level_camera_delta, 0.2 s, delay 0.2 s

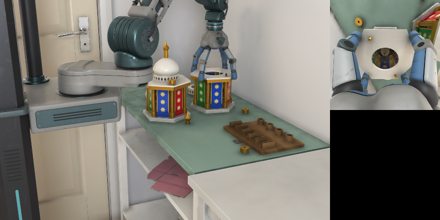R 180 406 1614, 0 100 0, -81 0 59, 156, tips 0 -87 158, 88 0 158, 0 88 158, -88 0 158. Base. Camera 1304, 0 33 95, 100 1 0

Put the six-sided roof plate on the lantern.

R500500500500500500504t500494500i504500500m500504500r495500500 B500500500
